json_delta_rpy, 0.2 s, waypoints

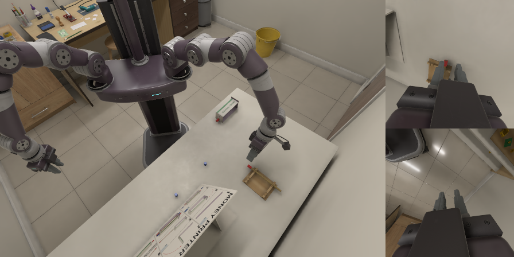R 415 -379 105, 1 0 -100, 99 -11 1, 24. L 464 461 69, 19 -25 -95, -61 73 -31, 28. Base. Camera 806 204 863, -55 2 -83, 12 99 -6

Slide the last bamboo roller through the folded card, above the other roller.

{"right": {"position": {"x": 0.3, "y": 0.0, "z": -0.2}}, "left": {"position": {"x": 11.2, "y": -10.4, "z": -18.8}, "rotation": {"roll": 0.0, "pitch": 0.0, "yaw": -1.0}}, "base": {"forward": -0.2, "left": 0.1, "turn_left": 0.0}}
